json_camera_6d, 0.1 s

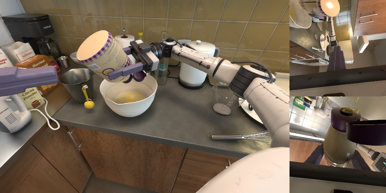R -125 -98 436, -85 37 -38, 52 74 -43, 72. L -152 -33 208, 86 -25 44, 7 -80 -59, 0. Camera 453, 0 -78 -63
{"right": {"position": [-0.125, -0.098, 0.436], "rotation": [-0.120, 0.562, 0.819, 0.518, 0.739, -0.431], "gripper": 0.072}, "left": {"position": [-0.152, -0.033, 0.208], "rotation": [-0.502, -0.544, 0.672, 0.075, -0.801, -0.594], "gripper": 0.000}}

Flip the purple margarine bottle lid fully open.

{"right": {"position": [-0.123, -0.093, 0.434], "rotation": [-0.138, 0.520, 0.843, 0.516, 0.764, -0.387], "gripper": 0.065}, "left": {"position": [-0.151, -0.033, 0.208], "rotation": [-0.502, -0.544, 0.672, 0.075, -0.801, -0.594], "gripper": 0.000}}
